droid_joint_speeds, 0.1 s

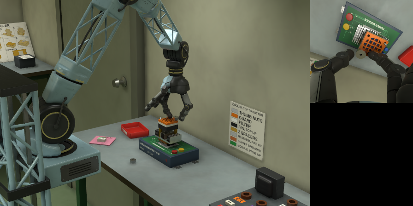R joints 14 28 27 110 -17 46 -86, 665 80 184, 1 0 -100, -31 95 0, 34, tips 0 -30 176, 30 124 157, 0 27 178, -30 124 157. Torso joints 547. Camera -611 -1433 896, 58 75 -32, 79 -61 0

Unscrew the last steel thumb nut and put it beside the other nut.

[-0.20, -0.05, -0.25, 0.01, 0.16, -0.03, 0.93, 0.86, 0.000, 0.030, 0.000, 0.000, 0.000, 0.000, 0.000, -0.040, 0.000, 0.000, 0.000, 0.000, 0.000]
